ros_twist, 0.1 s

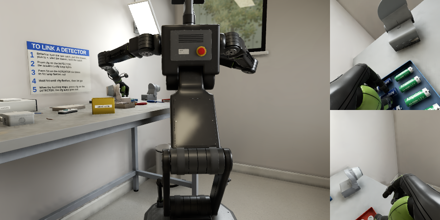R 466 -4 1038, 13 69 -71, 98 -19 0, 23, tips 15 20 125, 15 73 126, 6 44 74, -10 40 66, -21 39 60. L 587 437 874, 0 1 -100, -88 48 1, 1, tips 15 -35 124, 16 -58 125, 6 -44 70, -10 -40 61, -21 -40 56. Base. Camera -1201 132 988, 99 0 -12, 0 -100 -1

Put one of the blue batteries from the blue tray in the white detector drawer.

right_twist: {linear: {x: 0.000, y: 0.000, z: 0.000}, angular: {x: 0.00, y: 0.00, z: 0.00}}
right_gripper: {position: 0.023}
right_thumb: {thumb_x: 0.000, thumb_y: 0.000, thumb_z: 0.000}
right_index: {index_x: 0.000, index_y: 0.000, index_z: 0.000}
right_middle: {middle_x: 0.000, middle_y: 0.000, middle_z: 0.000}
right_ring: {ring_x: 0.000, ring_y: 0.000, ring_z: 0.000}
right_little: {little_x: 0.000, little_y: 0.000, little_z: 0.000}
left_twist: {linear: {x: 0.003, y: 0.002, z: 0.082}, angular: {x: 0.00, y: 0.00, z: 0.00}}
left_gripper: {position: 0.001}
left_thumb: {thumb_x: 0.000, thumb_y: 0.000, thumb_z: 0.000}
left_index: {index_x: 0.000, index_y: 0.000, index_z: 0.000}
left_middle: {middle_x: 0.000, middle_y: 0.000, middle_z: -0.010}
left_ring: {ring_x: 0.000, ring_y: 0.000, ring_z: 0.000}
left_little: {little_x: -0.007, little_y: 0.005, little_z: -0.012}
cmd_vel: {linear: {x: 0.000, y: 0.000}, angular: {z: 0.00}}
